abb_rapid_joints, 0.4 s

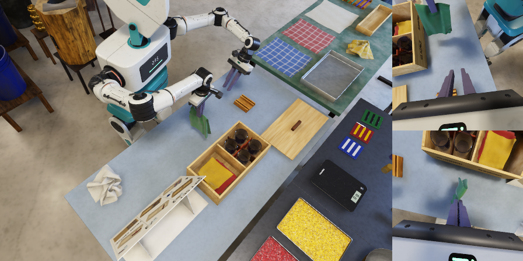R joints 114 14 -105 98 -67 79 85, 405 -13 185, -1 0 -100, -11 -99 0, 3. L joints 80 63 -74 97 115 -89 -73, 427 242 161, -15 -47 -87, -95 31 0, 22. Torso joints 368. Base. Camera 758 -686 1211, -26 48 -84, 85 53 4
T_ROB_R: MoveAbsJ [114.2,14.2,-104.8,98.1,-67.3,79.3,84.7], vmax, fine, tool0;
T_ROB_R: g_MoveTo 2.5;
T_ROB_L: MoveAbsJ [79.8,63.1,-74.4,96.9,114.8,-88.8,-73.5], vmax, fine, tool0;
T_ROB_L: g_MoveTo 22.0;
Set_torso [368.2];
Set_base [0.0,0.0,0.0];

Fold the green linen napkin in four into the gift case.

T_ROB_R: MoveAbsJ [114.9,15.6,-102.8,95.0,-67.1,83.7,71.6], vmax, fine, tool0;
T_ROB_R: g_MoveTo 0.0;
Set_base [0.0,0.1,0.0];
